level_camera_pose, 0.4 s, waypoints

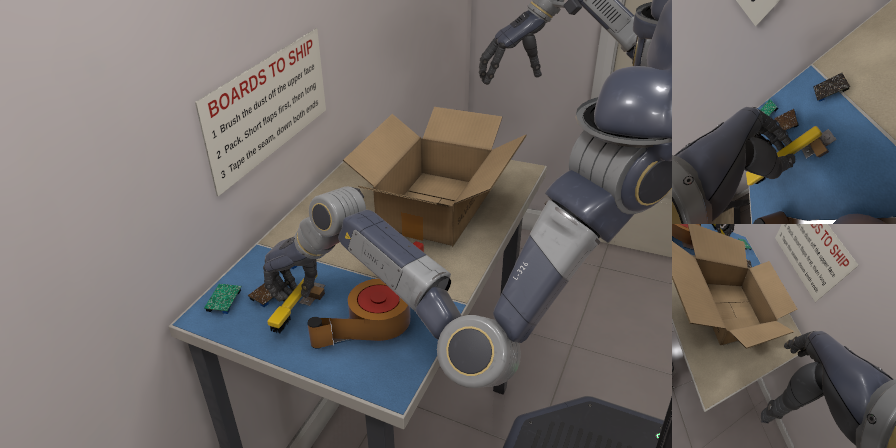R 351 572 1375, 0 100 0, -100 0 -9, 96, tips 15 -12 123, 21 106 124, 4 106 125, -13 107 122, -28 104 102. L -137 741 881, 0 100 0, 87 0 -49, 11, tips 15 -32 124, 21 -59 125, 4 -58 125, -13 -57 122, -28 -55 109. Base. Camera 788, -5 57 82, 100 9 0
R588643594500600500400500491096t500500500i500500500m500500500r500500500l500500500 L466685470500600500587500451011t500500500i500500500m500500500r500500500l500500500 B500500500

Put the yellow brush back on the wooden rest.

L466689470500600500587500451000t499486496i500510497m500504498r500502499
